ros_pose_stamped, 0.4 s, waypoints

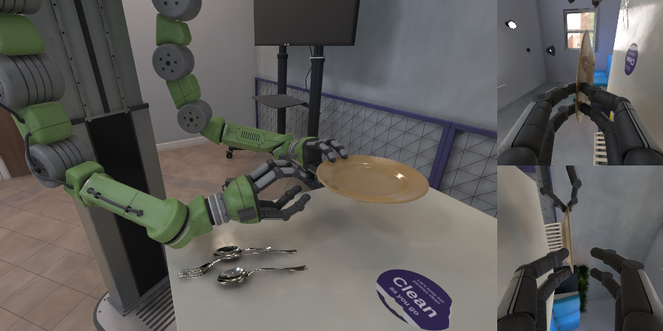R 538 60 167, 61 78 16, -10 -12 99, 32, tips 19 -24 146, 18 24 146, -18 24 146, -18 -24 147. L 552 238 154, 87 -46 19, 16 -9 -98, 0, tips 19 6 145, 18 -7 146, -18 -8 147, -18 6 146. Camera 742 -358 428, -56 71 -43, 80 60 -4
right_pose: {position: {x: 0.5375, y: 0.0598, z: 0.1674}, orientation: {x: 0.211, y: 0.614, z: 0.718, w: 0.250}}
right_gripper: {position: 0.0318}
right_thumb: {thumb_x: 0.0185, thumb_y: -0.0240, thumb_z: 0.1463}
right_index: {index_x: 0.0184, index_y: 0.0238, index_z: 0.1463}
right_middle: {middle_x: -0.0184, middle_y: 0.0236, middle_z: 0.1462}
right_ring: {ring_x: -0.0184, ring_y: -0.0240, ring_z: 0.1466}
left_pose: {position: {x: 0.5519, y: 0.2381, z: 0.1537}, orientation: {x: -0.328, y: 0.548, z: -0.660, w: 0.396}}
left_gripper: {position: 0.0000}
left_thumb: {thumb_x: 0.0185, thumb_y: 0.0062, thumb_z: 0.1453}
left_index: {index_x: 0.0184, index_y: -0.0071, index_z: 0.1464}
left_middle: {middle_x: -0.0184, middle_y: -0.0077, middle_z: 0.1466}
left_ring: {ring_x: -0.0184, ring_y: 0.0065, ring_z: 0.1459}

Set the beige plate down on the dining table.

right_pose: {position: {x: 0.5259, y: 0.0463, z: 0.1679}, orientation: {x: 0.236, y: 0.681, z: 0.656, w: 0.226}}
right_gripper: {position: 0.0720}
right_thumb: {thumb_x: 0.0185, thumb_y: -0.0459, thumb_z: 0.1464}
right_index: {index_x: 0.0184, index_y: 0.0460, index_z: 0.1464}
right_middle: {middle_x: -0.0184, middle_y: 0.0457, middle_z: 0.1463}
right_ring: {ring_x: -0.0184, ring_y: -0.0462, ring_z: 0.1467}
left_pose: {position: {x: 0.5158, y: 0.2802, z: 0.1311}, orientation: {x: -0.364, y: 0.603, z: -0.606, w: 0.370}}
left_thumb: {thumb_x: 0.0185, thumb_y: -0.0179, thumb_z: 0.1303}
left_index: {index_x: 0.0184, index_y: 0.0308, index_z: 0.1175}
left_middle: {middle_x: -0.0184, middle_y: 0.0306, middle_z: 0.1183}
left_ring: {ring_x: -0.0184, ring_y: -0.0298, ring_z: 0.1198}
